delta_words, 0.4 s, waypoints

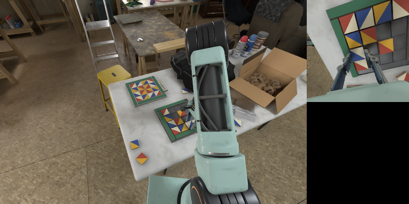R 239 756 456, 0 100 -1, -38 1 92, 47. Base. Camera 798, 0 77 64, 100 0 0

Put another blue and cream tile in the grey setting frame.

R right 0 open 15 B500500500
